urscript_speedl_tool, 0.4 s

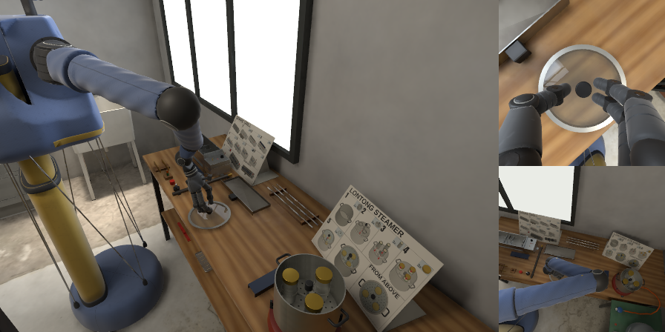R -208 852 1063, 34 94 -8, -23 0 -97, 38, tips 0 -31 176, 15 29 178, -15 30 178. Base. Camera 916, -1 51 86, 100 1 0

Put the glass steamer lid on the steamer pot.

speedl(in_tool([-0.016, -0.002, 0.039, 0.00, 0.00, 0.00]), a=5)
rq_move(216)
set_thumb([0.000, 0.014, 0.000])
set_index([0.000, -0.014, 0.000])
set_middle([0.000, -0.011, 0.000])
set_base([0.000, 0.000, 0.000])
